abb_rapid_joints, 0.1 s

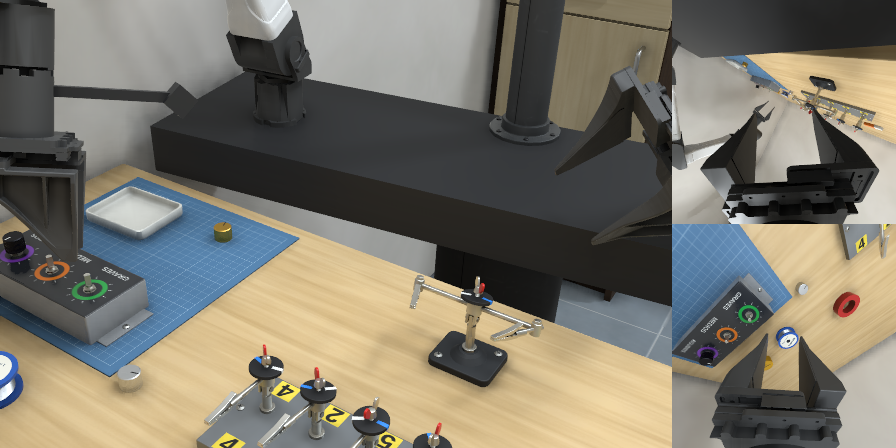R joints -1 22 94 44 85 52, 481 -255 112, 33 9 -94, 73 61 31, 42. L joints 26 -57 171 7 61 19, 210 122 114, 47 -76 -44, 56 65 -51, 75. Camera 891 210 478, -76 -39 -52, -46 89 0
T_ROB_R: MoveAbsJ [-0.7,22.4,94.1,44.2,84.7,51.8], vmax, fine, tool0;
T_ROB_R: g_MoveTo 42.0;
T_ROB_L: MoveAbsJ [26.0,-57.0,170.7,6.8,61.5,19.2], vmax, fine, tool0;
T_ROB_L: g_MoveTo 75.0;

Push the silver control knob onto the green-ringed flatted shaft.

T_ROB_R: MoveAbsJ [1.3,26.8,89.0,44.1,88.2,45.9], vmax, fine, tool0;
